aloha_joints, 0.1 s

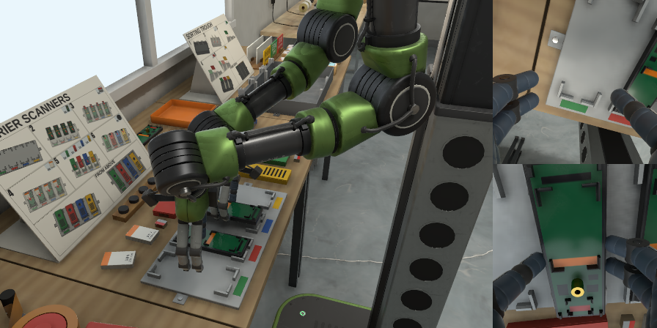R joints -57 17 55 -21 -106 -32, 329 93 43, 0 0 -100, 0 100 0, 54, tips 0 -36 145, 12 35 146, -12 35 146. L joints 37 -18 105 37 -102 69, 306 309 108, 0 0 -100, 23 -97 0, 67, tips 0 43 145, 12 -41 146, -12 -42 147. Torso joints 816. Base. Camera 44 807 623, 27 -81 -52, -95 -32 0
[0.641, -0.315, 1.826, 0.646, -1.778, 1.210, 0.53, 0.000, 0.043, 0.145, 0.012, -0.041, 0.146, -0.012, -0.042, 0.147, -0.999, 0.289, 0.963, -0.370, -1.845, -0.560, 0.42, 0.000, -0.036, 0.145, 0.012, 0.035, 0.146, -0.012, 0.035, 0.146, 0.816, 0.000, 0.000, 0.000]

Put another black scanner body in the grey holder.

[0.640, -0.315, 1.826, 0.646, -1.777, 1.211, 0.54, 0.000, 0.043, 0.145, 0.012, -0.042, 0.146, -0.012, -0.042, 0.147, -0.997, 0.291, 0.957, -0.371, -1.840, -0.560, 0.31, 0.000, -0.027, 0.144, 0.012, 0.028, 0.145, -0.012, 0.027, 0.145, 0.816, 0.000, 0.000, 0.000]
